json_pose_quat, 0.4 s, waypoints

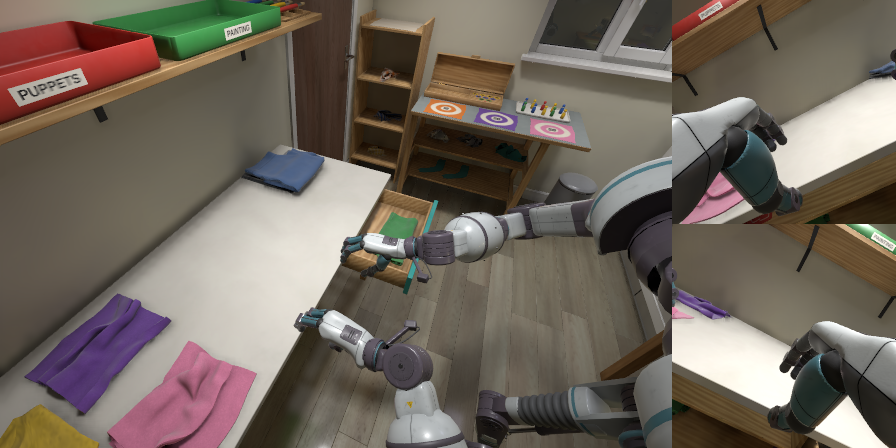R 633 -157 906, 50 11 -86, 87 -2 50, 56, tips 21 20 153, 30 96 155, 6 97 155. L 636 91 907, 53 -12 -84, -85 1 -53, 72, tips 21 -12 153, 30 -105 155, 6 -104 154. Base. Camera 471 446 1649, 26 -68 -68, -92 -39 4
{"right": {"position": [0.633, -0.157, 0.906], "rotation": [0.144, 0.677, 0.686, 0.222], "gripper": 0.056, "thumb": [0.021, 0.020, 0.153], "index": [0.030, 0.096, 0.155], "middle": [0.006, 0.097, 0.155]}, "left": {"position": [0.636, 0.091, 0.907], "rotation": [0.155, -0.664, 0.693, -0.236], "gripper": 0.072, "thumb": [0.021, -0.012, 0.153], "index": [0.030, -0.105, 0.155], "middle": [0.006, -0.104, 0.154]}, "base": [0.000, 0.000, 0.000]}

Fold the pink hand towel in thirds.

{"right": {"position": [0.633, -0.157, 0.905], "rotation": [0.143, 0.678, 0.686, 0.223], "gripper": 0.057, "thumb": [0.021, 0.019, 0.153]}, "left": {"position": [0.636, 0.090, 0.907]}, "base": [0.004, 0.051, 0.001]}
